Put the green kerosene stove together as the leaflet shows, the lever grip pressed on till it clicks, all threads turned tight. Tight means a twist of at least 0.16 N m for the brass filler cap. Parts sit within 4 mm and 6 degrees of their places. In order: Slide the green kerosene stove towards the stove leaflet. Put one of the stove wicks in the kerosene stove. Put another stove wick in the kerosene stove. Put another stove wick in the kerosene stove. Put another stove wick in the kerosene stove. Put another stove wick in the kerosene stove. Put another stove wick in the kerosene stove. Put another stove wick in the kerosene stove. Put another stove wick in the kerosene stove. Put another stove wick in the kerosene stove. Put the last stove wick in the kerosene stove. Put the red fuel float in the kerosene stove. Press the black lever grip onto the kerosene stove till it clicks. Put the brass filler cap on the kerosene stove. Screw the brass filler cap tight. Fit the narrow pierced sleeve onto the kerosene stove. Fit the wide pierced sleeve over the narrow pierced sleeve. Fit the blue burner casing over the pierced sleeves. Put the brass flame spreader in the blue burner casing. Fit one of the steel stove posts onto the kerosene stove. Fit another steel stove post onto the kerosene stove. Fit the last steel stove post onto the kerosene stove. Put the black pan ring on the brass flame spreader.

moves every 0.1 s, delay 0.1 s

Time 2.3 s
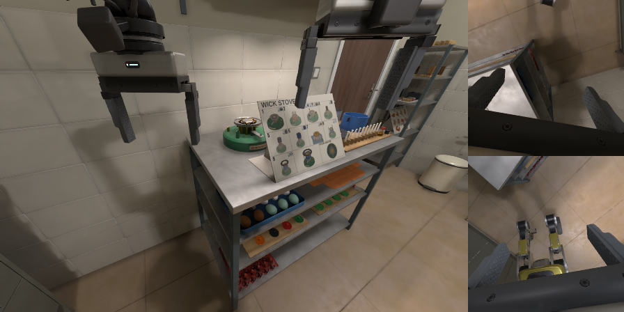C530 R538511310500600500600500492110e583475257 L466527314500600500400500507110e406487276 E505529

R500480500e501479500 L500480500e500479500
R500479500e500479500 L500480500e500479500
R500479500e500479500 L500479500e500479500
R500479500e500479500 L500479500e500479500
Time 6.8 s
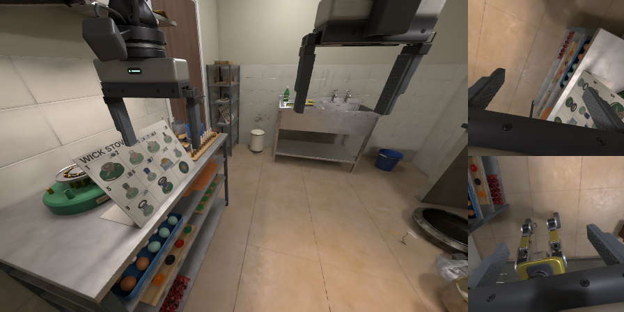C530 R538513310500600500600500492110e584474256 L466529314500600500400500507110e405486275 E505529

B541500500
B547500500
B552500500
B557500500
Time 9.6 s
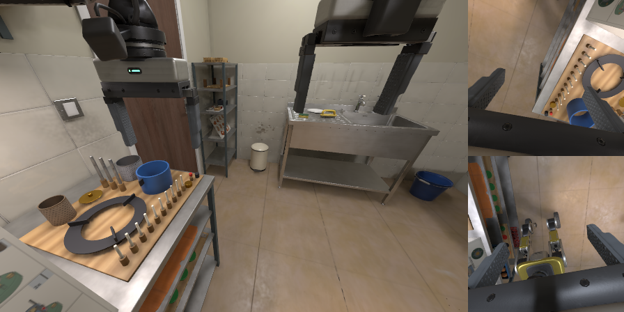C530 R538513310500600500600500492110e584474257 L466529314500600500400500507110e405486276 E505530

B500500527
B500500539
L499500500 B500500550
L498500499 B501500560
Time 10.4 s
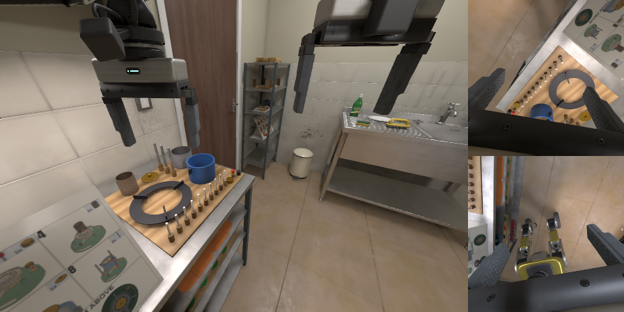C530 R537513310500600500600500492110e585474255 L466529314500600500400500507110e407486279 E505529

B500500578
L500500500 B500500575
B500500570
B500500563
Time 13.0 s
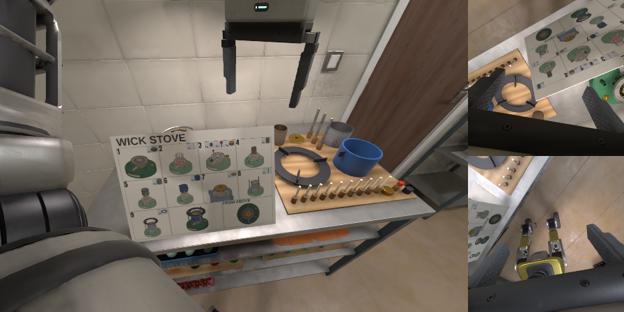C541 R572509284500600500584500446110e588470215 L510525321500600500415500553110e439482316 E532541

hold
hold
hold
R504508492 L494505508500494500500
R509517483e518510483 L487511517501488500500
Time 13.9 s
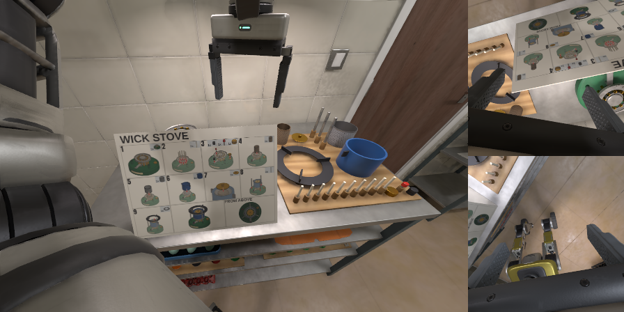C541 R579520271500600500584500446110e597476205 L503531330501600501405500531110e433486318 E533541

R520535464 L481516524502481500500
R520534464e522539467 L481515523501482500460
R520534464 L480515522501482500460
R520534464 L480514522502481500460
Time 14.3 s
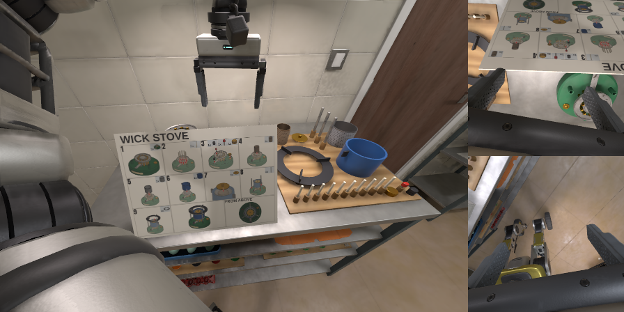C541 R588535256500600500584500446110e609491190 L495537340500600503400500504096e426490319 E533541

R520534464 L481514521502481500483
R520534464 L481514520502481500500
R520535464 L481514520502481501500e489514503
R520534464 L481513519501482501500e490513502
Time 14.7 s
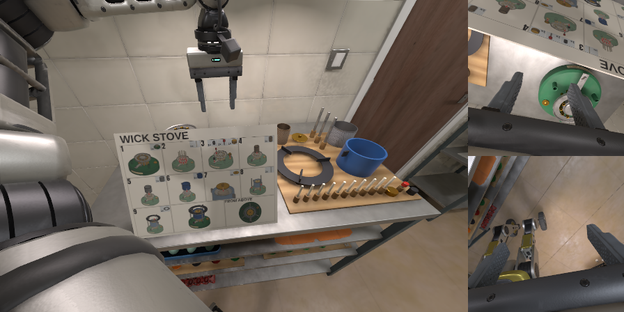C541 R596550241500600500584500446110e613511175 L486543349499600506403500476064e421495319 E533541

R519533466 L481513518501482501500
R518532467e483548470 L480513518502482501500
R515526472 L477515520502481501500e489517502
R512519479 L474518522501481500500
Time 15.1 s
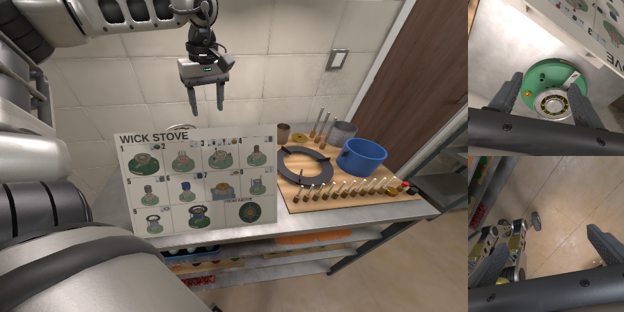C541 R604565225499600500584501446110e606538158 L476550358495600507415500447064e416502320 E533541

R506510490 L470520524501482500500
L468521525501482501500e489520501
L467521524501481502500e490518500
L467520522501481502500
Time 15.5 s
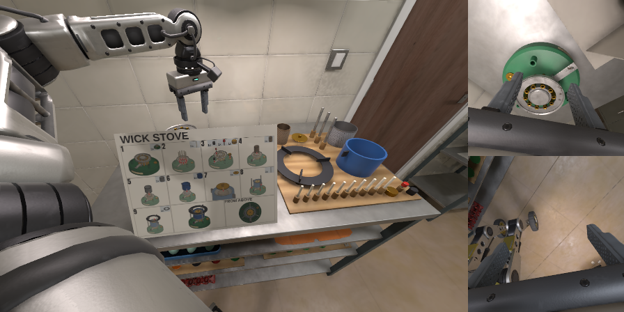C541 R606568222500600500584500446110e604542156 L465558367493600507430500429064e412508320 E533541

L468518519502482501500
L468518516502482501500e491516498
L469518514501481502500
L470517512500481502500
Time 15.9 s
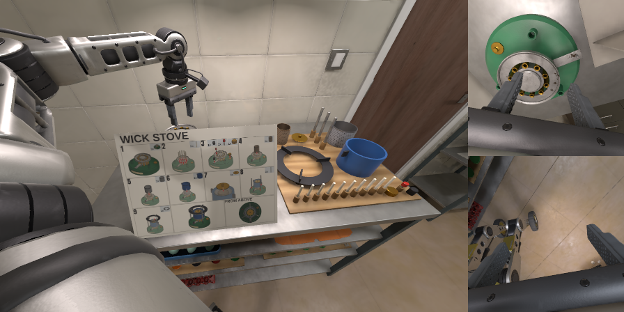C541 R606568222500600500584500446110e604541156 L451566375489599506452500412064e408514319 E533541

R501500500 L471515511501482501500
L472514510501482501500
L474514509501481502500
R500500500 L477513509500481502500
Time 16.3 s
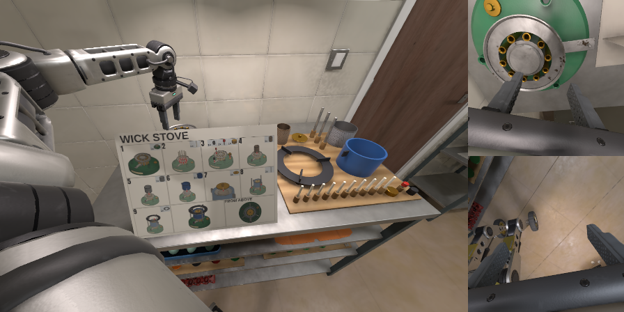C541 R606568222500600500584500446110e604541156 L439572380486599503478500402064e406518318 E533541

L479512508500482501500
L480511507500482501500
L479512507500484502500
L478513508500487502500
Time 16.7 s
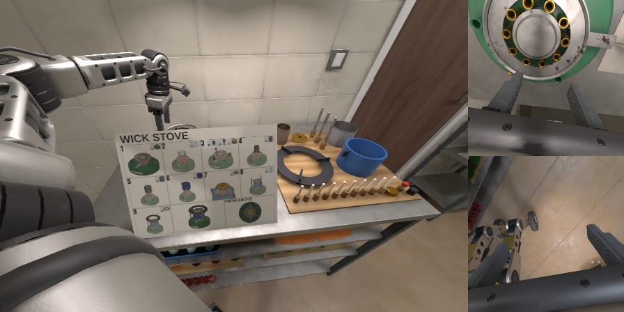C541 R606568222500600500584500446110e604541156 L429577383484599499506500400064e406520319 E533541

L478514509500492501500
L480514508
L487509505501500500500
hold
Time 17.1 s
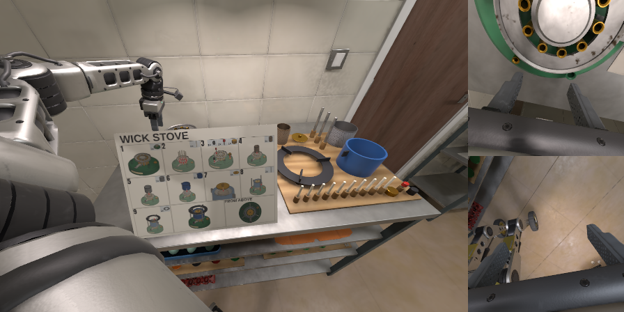C541 R606568222500600500584500446110e604541156 L421583386483598497515499401064e407521320 E533541

hold
hold
hold
hold
L500511499
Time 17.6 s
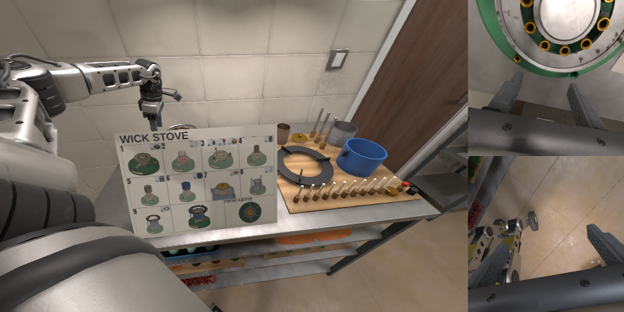C541 R606568222500600500584500446110e604541156 L420583386483598498515500401064e407522320 E533541

L501521499
L502523499
L504517501
L508509501
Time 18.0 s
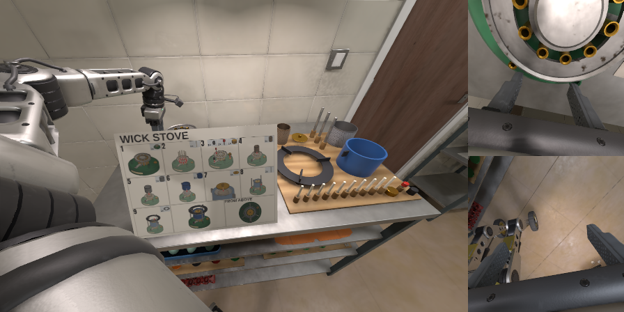C541 R606568222500600500584500446110e604541156 L421590386483598498515500401064e407523320 E533541

L513503502
L520500504500502499500
L531500507500504499500
L542500509500505499500
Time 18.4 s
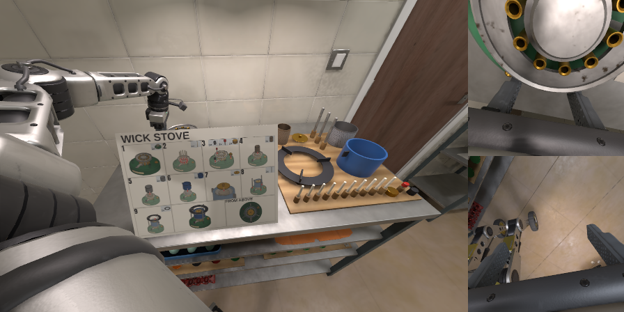C541 R606567222500600500584500446110e605541156 L423593387482598497515500401064e410524322 E533541

R503502500 L551500509500506498500
L548500508500506498500
L548500507501507497500
L548499506500507497500
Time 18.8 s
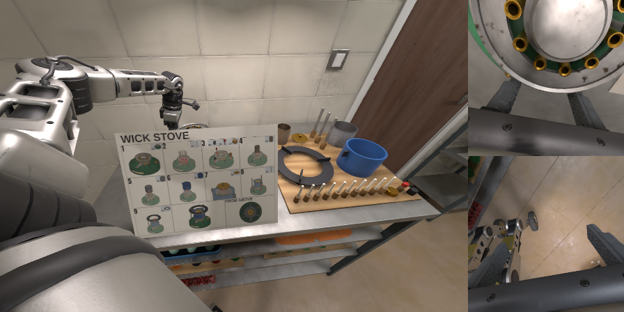C541 R607568222500600500584500446110e605542156 L436593390480598498510500400065e418523327 E533541

R502501501 L544499504500506498500
R501500501 L548500503500507497500
L549500502500507498500
L548499501500507497500
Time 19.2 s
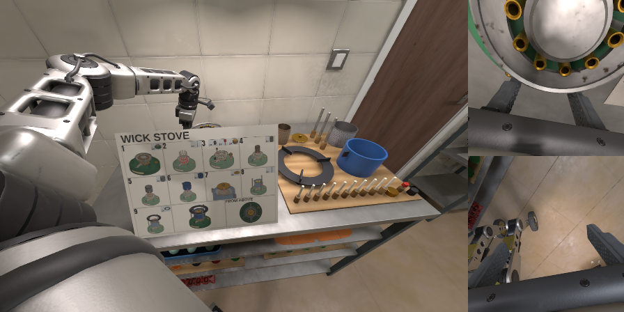C541 R606567222500600500584500446110e605541156 L450593392480598500503500400065e427522331 E533541

L547499501500507498500
L540499501500506499500
L537500499500506498500
L515499500
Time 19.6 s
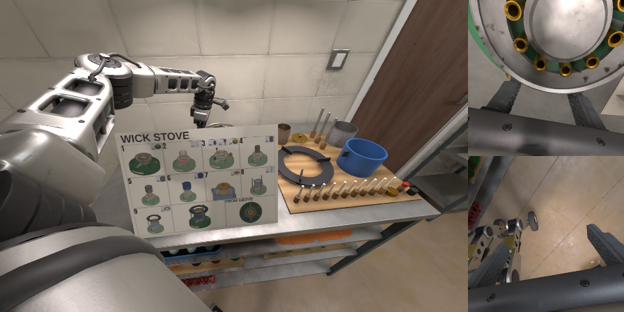C541 R606567222500600500584500446110e605541156 L464593393481598501496500400065e436522334 E533541

R501501500 L499499499
L494499499
hold
hold
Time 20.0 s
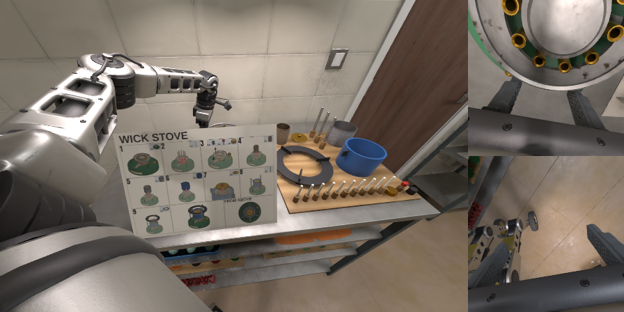C541 R606568222500600500584500446110e604541156 L465593393482598501493500400064e435522334 E533541

R500500501 L498500500
R500500500 L499500500
L500500500
L501500500
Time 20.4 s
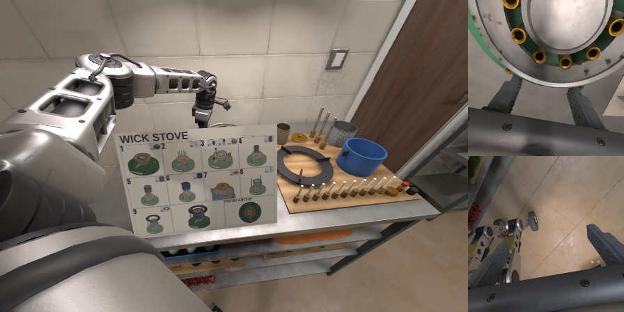C541 R606568222500600500584500446110e604541156 L464593393482598502493500400064e435522334 E533541

hold
hold
L500493500
L500482500
L508474499500499499500
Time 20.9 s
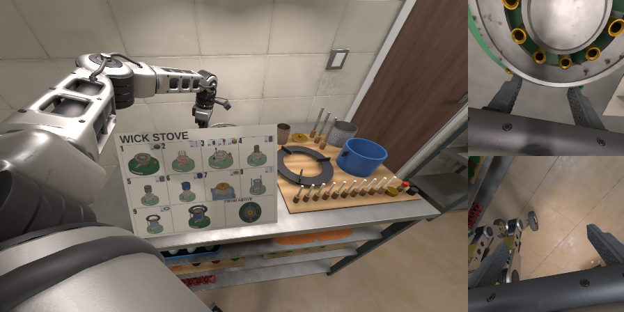C541 R606568222500600500584500446110e604541156 L465592393482598501492500400064e435522334 E533541

L523473497499496498500
L538477496499493497500
L548483496500490496500
L552487494500488496460
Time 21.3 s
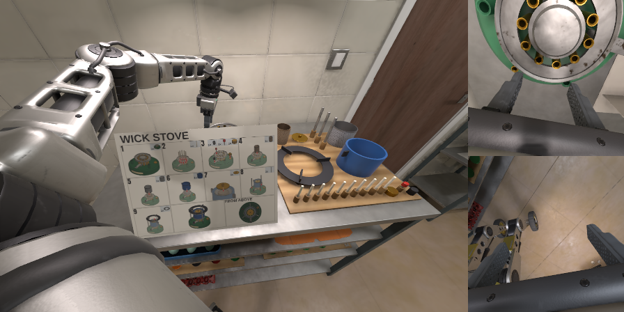C541 R606568222500600500584500446110e604541156 L473581392485599500498500400064e439518334 E533541

L553490492500488496460
L553490490501488495463
L551489487501488495500
L550488483501488495500
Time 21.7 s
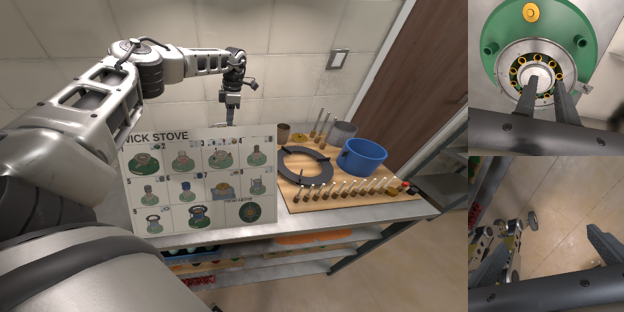C541 R606568222500600500584500446110e604541156 L496576389492600498516500401022e453517335 E533541

L549489479502487494500e519490498
L547489475502487494500
L543489471502488495500
L540489468501489496500
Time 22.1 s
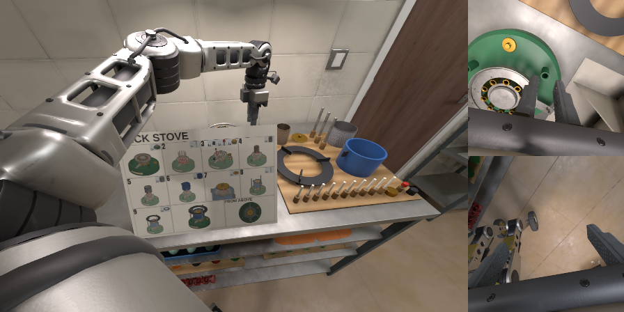C541 R606568222500600500584500446110e604541156 L516571380500600500534500406022e461514334 E533541

L537489464501490496500
L533489460502490496500
L528490457502490496500
L525491455502490496500e502483494
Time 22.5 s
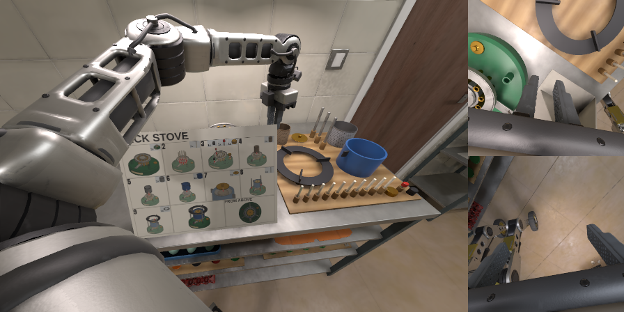C541 R606568222500600500584500446110e604541156 L532567365505600503548500412022e465509332 E533541

L523494453502489496500
L521499452502488497500
L520507454503488496500
L519518458503489496500
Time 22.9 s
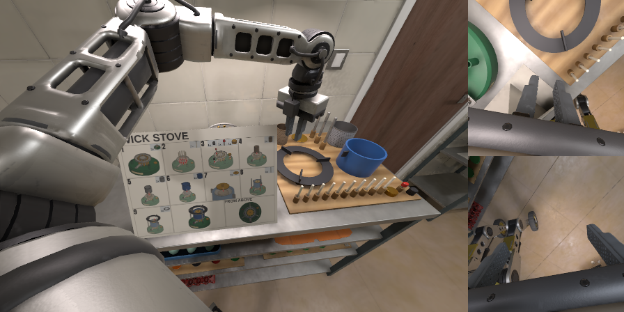C541 R606568222500600500584500446110e604541156 L543564345510599508561500421022e466503330 E533541

L516530463501492498500
L512539471500496499500
L508545481
L504544489
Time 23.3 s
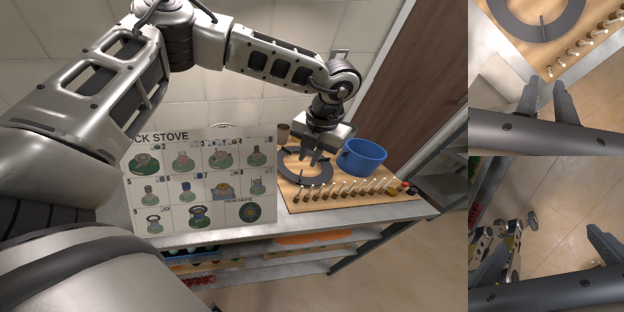C541 R606568222500600500584500446110e604541156 L550576330512599512570500428022e473503328 E533541

L502536495
L501523498
L500510500
hold
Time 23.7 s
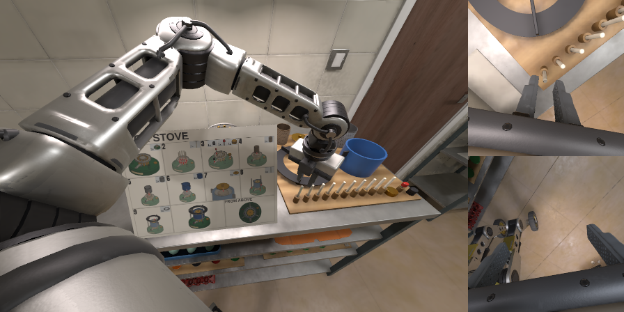C541 R606568222500600500584500446110e604541156 L551591326512599512570500429022e478510329 E533541

hold
hold
hold
L500507500500499500500e503500499
L500514500
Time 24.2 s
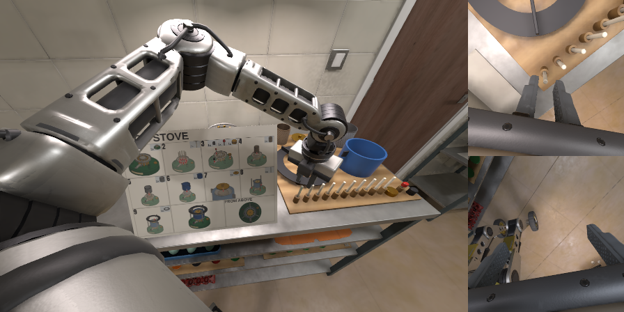C541 R606568222500600500584500446110e604541156 L551592326512599512570500429022e478511329 E533541

L500517500
L500515500
L500509500
hold
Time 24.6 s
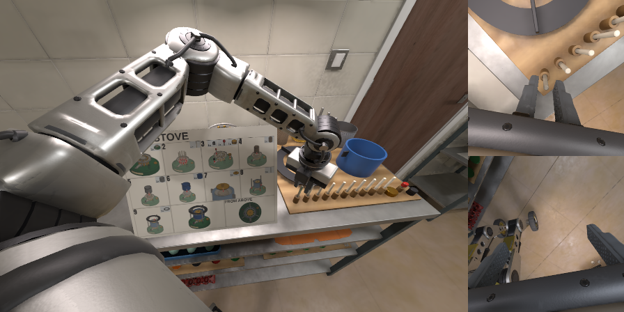C541 R606568222500600500584500446110e604541156 L551598326512599512571500429022e479513329 E533541

hold
L500500499500500500484
hold
hold
hold
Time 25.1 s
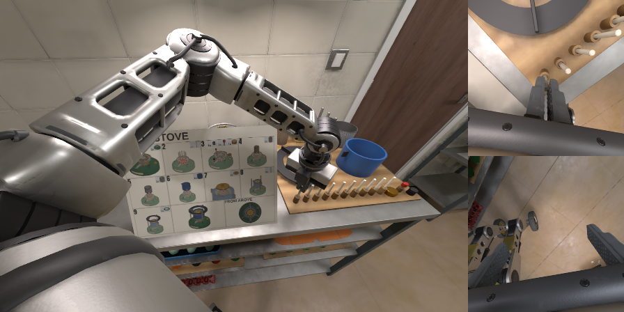C541 R606568222500600500584500446110e604541156 L551598326512599512571500429006e480514329 E533541

L500498501
L500487501
L500474501
L499461502
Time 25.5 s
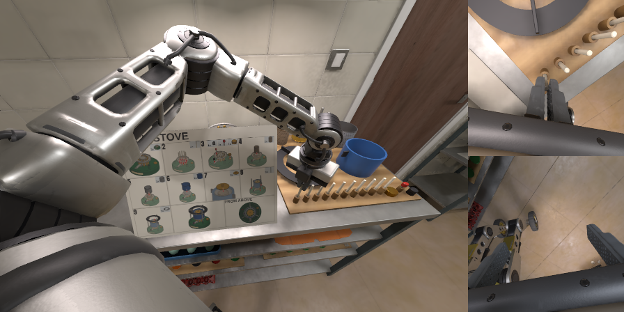C541 R606568222500600500584500446110e604541156 L551595327512599512571500429006e479513329 E533541

L497453505
L493451514
L488455523
R500500500 L483465533
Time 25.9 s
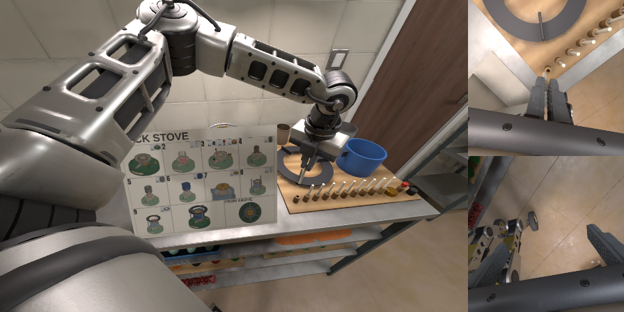C541 R606568222500600500584500446110e604541156 L549576331512598512571500429006e473504329 E533541

L480474541
L477484546e478498503
L476491548
L474497548
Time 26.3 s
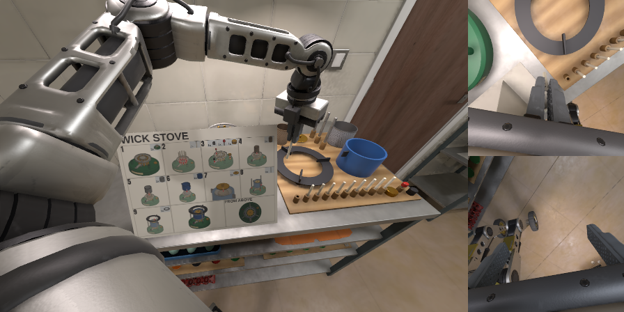C541 R606568222500600500584500446110e604541156 L540565348512599512570500429006e463502330 E533541

L471500546
L468501544
L465500541
L461500539
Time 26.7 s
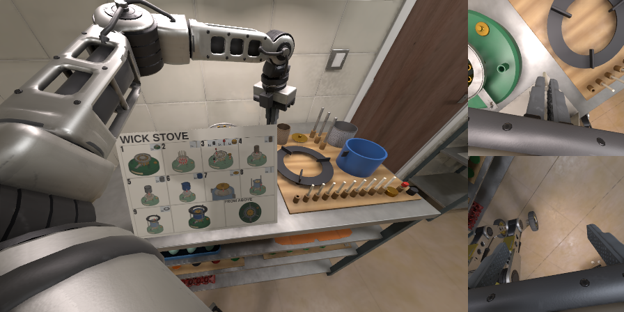C541 R606568222500600500584500446110e604541156 L527565368512599512570500429006e455505332 E533541

L459501537
L458501535
L457500533
L456500532
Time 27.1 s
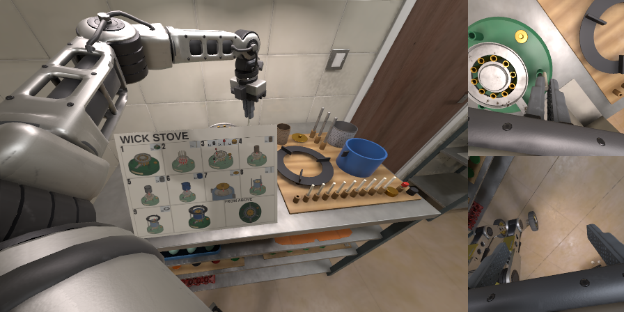C541 R606568222500600500584500446110e604541156 L509565383512599512570500429006e446509333 E533541

L455500531e485504499
L455501529e487504499
L457500527e489505499
L464503522e493506500
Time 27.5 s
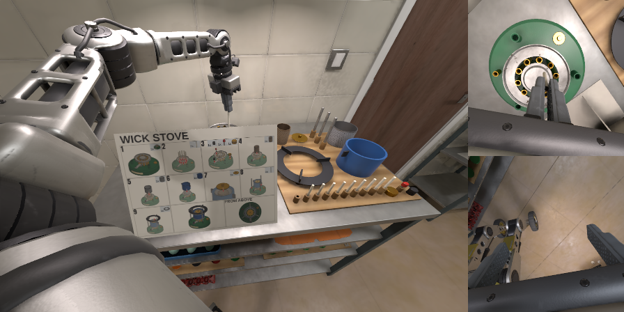C541 R606568222500600500584500446110e604541156 L490565396512599512570500429006e439512333 E533541

L474505516
L487504508
L496502503
hold
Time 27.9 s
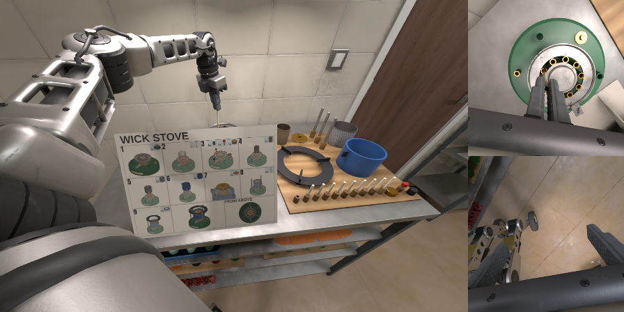C541 R606568222500600500584500446110e604541156 L481567401512599512570500429006e437514333 E533541

hold
L501505500
L502510500501501499500
L501512500
L500511500
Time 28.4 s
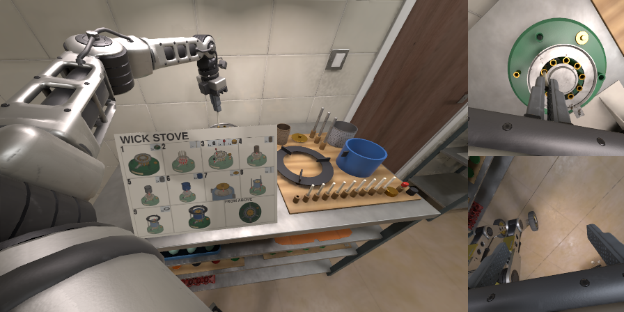C541 R606568222500600500584500446110e604541156 L481569402512598513570500429006e437515333 E533541

L500517500
L500526500
L500530500
L500529500
